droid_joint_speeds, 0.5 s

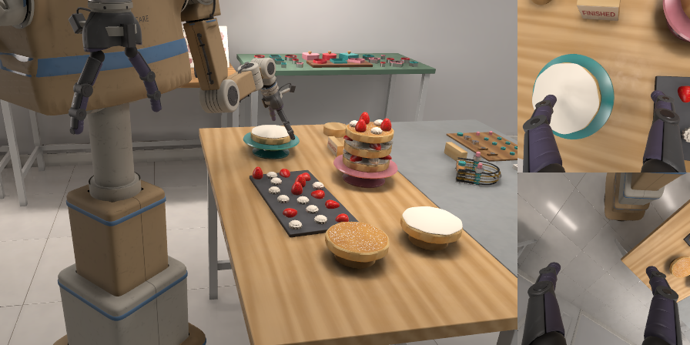R joints 128 32 -109 107 -84 31 71, 366 -249 1300, 0 0 -100, 0 100 0, 126, tips 0 -74 146, 0 74 147. L joints 10 4 101 101 -10 -82 54, 54 682 978, 12 39 -91, 85 -52 -10, 126, tips 0 79 143, 0 -80 143. Torso joints 731. Base. Camera 960 -708 1522, -54 74 -40, 80 59 3

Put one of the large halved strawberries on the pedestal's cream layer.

[0.00, 0.00, 0.00, 0.00, 0.00, 0.00, 0.00, 0.00, 0.000, 0.000, 0.000, 0.000, 0.000, 0.000, 0.00, -0.34, -0.29, 0.26, -0.43, 0.03, -0.48, 0.15, 0.000, -0.016, 0.000, 0.000, 0.031, -0.001, 0.000, 0.000, 0.000, 0.000]
